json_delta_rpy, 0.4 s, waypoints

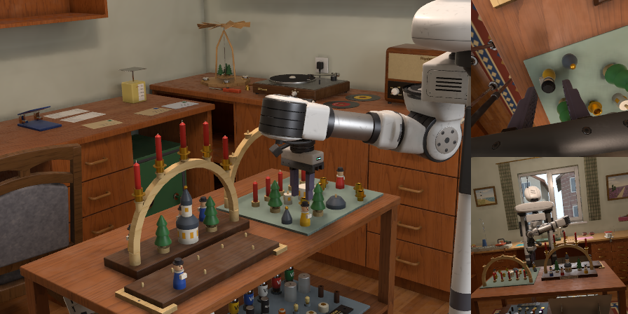R 592 -71 100, -1 1 -100, 96 -27 -1, 39. Base. Camera -143 1484 706, 50 -82 -28, -86 -51 -3

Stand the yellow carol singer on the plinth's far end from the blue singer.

{"arm": {"position": {"x": -4.9, "y": -6.3, "z": -43.6}, "rotation": {"roll": -0.2, "pitch": -0.3, "yaw": 0.3}}, "base": {"forward": 0.1, "left": 0.0, "turn_left": 0.0}}
